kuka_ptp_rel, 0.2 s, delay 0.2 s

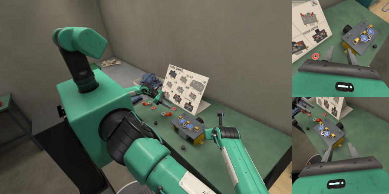R joints 33 72 -53 127 -106 37 -10, 493 -224 197, 41 62 -66, 83 -55 0, 50. L joints 16 45 -34 121 -127 53 -7, 528 148 147, 47 -60 -64, -79 -62 0, 44. Torso joints 778. Base. Camera -4 -575 851, 37 74 -56, 82 -54 -18

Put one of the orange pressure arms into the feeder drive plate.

L: PTP_REL {A1 -2.88, A2 0.23, A3 0.28, A4 -3.10, A5 -0.56, A6 -4.54, A7 -1.83}
